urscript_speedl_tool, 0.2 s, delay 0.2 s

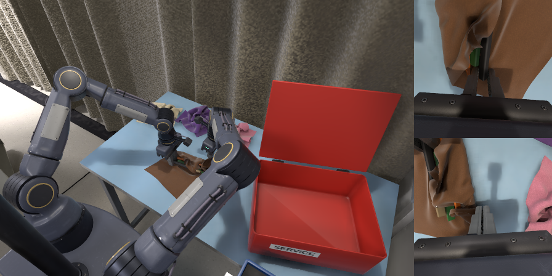R 14 818 701, -15 98 10, 53 0 85, 1. L -141 850 693, 5 100 -2, -49 0 -87, 16. Base. Camera 868, 0 72 70, 100 0 0

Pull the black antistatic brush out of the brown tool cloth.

speedl(in_tool([0.006, 0.010, -0.005, 0.00, 0.00, 0.00]), a=5) # right
rq_move(255) # right
speedl(in_tool([0.001, 0.025, 0.000, 0.00, 0.00, 0.00]), a=5) # left
rq_move(255) # left
set_base([0.000, 0.000, 0.00])
